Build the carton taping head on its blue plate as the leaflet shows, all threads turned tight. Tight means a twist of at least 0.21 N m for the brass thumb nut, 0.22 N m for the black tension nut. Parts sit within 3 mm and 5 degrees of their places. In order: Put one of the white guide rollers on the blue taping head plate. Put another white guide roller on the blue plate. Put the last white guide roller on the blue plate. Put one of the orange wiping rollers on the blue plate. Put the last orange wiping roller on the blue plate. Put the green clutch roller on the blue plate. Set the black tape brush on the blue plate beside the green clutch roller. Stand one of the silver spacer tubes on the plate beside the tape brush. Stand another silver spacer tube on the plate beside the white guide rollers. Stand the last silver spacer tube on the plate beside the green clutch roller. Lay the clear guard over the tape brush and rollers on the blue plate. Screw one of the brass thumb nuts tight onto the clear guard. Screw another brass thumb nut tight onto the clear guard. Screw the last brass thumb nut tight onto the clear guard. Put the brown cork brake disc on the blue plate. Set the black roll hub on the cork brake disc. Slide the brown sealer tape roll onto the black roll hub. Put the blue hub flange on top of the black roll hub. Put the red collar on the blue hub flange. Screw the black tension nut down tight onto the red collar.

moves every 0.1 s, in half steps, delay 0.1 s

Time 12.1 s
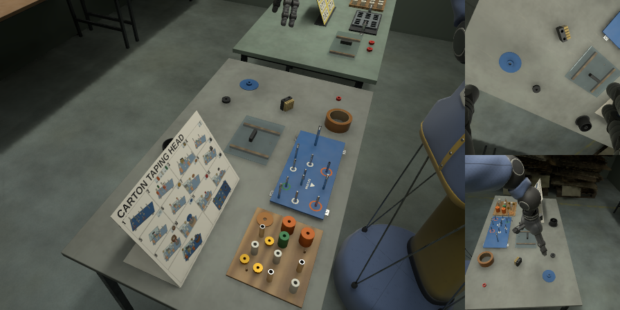C546 R549628569480596483513485402152t500408677i515590678m485590678e677526597

R516498517491510506500e534538532
R514500515491510506500
R514500515489510506500
R513504513489510505500
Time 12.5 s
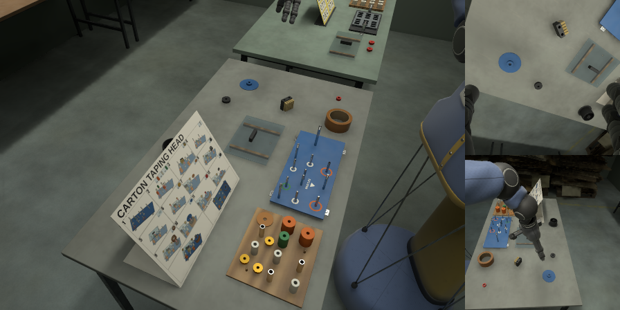C546 R551629573474594477507478403152t500408677i515590678m485590678e685535604

R511504512489510505500
R510504510489510506500
R510508508487510505500
R509508504487510505500
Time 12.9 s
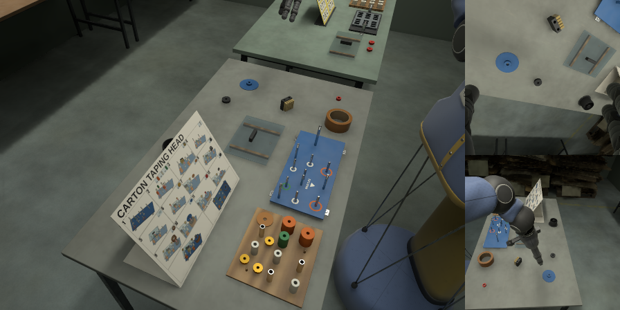C546 R553631576469590470500469405152t500408677i515590678m485590678e692546611

R507510503487510505500
R506510501485510505500
R505510497485508505500
R505514495485508505500
